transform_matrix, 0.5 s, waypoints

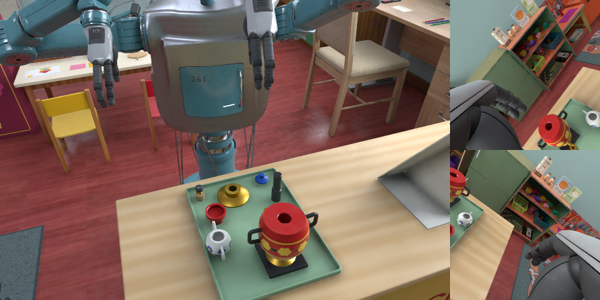R 406 -242 310, 0 0 -100, 100 0 0, 96, tips 15 -12 123, 21 106 124, 4 106 125. L 535 76 392, 0 0 -100, -100 1 0, 92, tips 15 7 124, 21 -100 125, 4 -101 125. Base. Camera 1152 -32 682, -79 5 -61, 9 100 -3
right matrix: 0.000 1.000 0.000 0.406 1.000 0.000 0.000 -0.242 0.000 0.000 -1.000 0.310; gripper: 0.096; thumb: 0.015 -0.012 0.123; index: 0.021 0.106 0.124; middle: 0.004 0.106 0.125
left matrix: -0.006 -1.000 0.000 0.535 -1.000 0.006 0.000 0.076 0.000 0.000 -1.000 0.392; gripper: 0.092; thumb: 0.015 0.007 0.124; index: 0.021 -0.100 0.125; middle: 0.004 -0.101 0.125
base: 0.000 0.000 0.000

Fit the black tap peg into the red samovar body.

left matrix: -0.224 -0.975 0.003 0.518 -0.975 0.224 0.002 0.029 -0.003 -0.002 -1.000 0.305; gripper: 0.048; thumb: 0.015 -0.017 0.124; index: 0.021 -0.077 0.126; middle: 0.004 -0.077 0.125
